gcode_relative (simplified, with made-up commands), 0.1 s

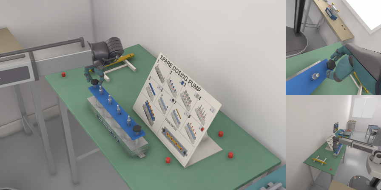R 657 -10 142, 1 0 -100, -50 86 0, 42, tips 15 19 122, 24 76 123, 6 76 123, -8 31 78, -18 32 70. Base. Camera 147 -1387 1220, 38 68 -63, 87 -49 -1

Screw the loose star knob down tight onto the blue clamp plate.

G91 G1 X-1.1 Y-0.6 Z0.0 A-0.4 B0.1 C-0.4 S30.7
M100 (thumb) 0.0 4.0 0.0
M100 (index) 0.0 -3.0 0.0
M100 (middle) 0.0 -4.0 0.0
